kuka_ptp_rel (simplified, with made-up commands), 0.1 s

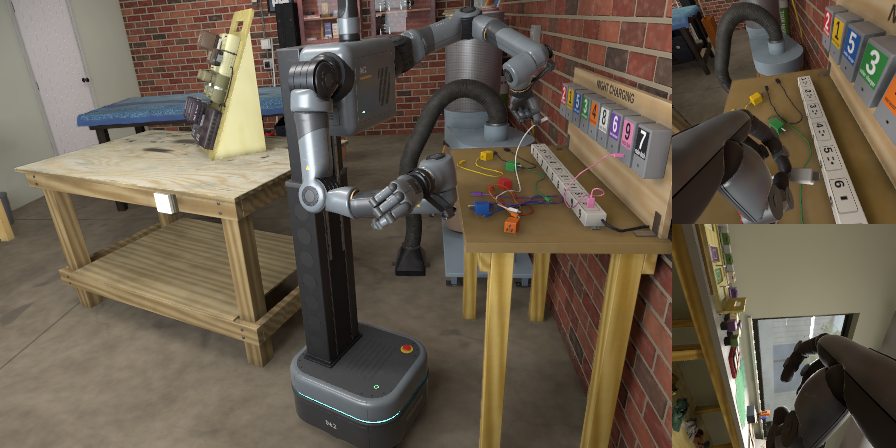R joints 2 13 0 99 -73 -105 33, 386 -487 1054, -59 -65 -49, 45 -76 47, 16, tips 17 24 107, 26 69 109, 6 44 75, -13 40 67. L joints 90 85 -97 109 -106 96 0, 497 364 1083, 45 15 -88, 60 -78 17, 0, tips 15 -37 108, 24 -49 109, 6 -45 63, -14 -43 56. Torso joints 755. Base. Camera 843 -1241 1438, -54 75 -39, 83 56 -8

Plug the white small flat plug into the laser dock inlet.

L: PTP_REL {A1 -1.27, A2 -2.57, A3 -0.25, A4 -3.63, A5 -0.11, A6 -0.77, A7 -0.77}
L: SET_thumb({thumb_x 0.0, thumb_y -1.5, thumb_z 0.0})
L: SET_index({index_x 0.0, index_y 1.0, index_z -0.5})
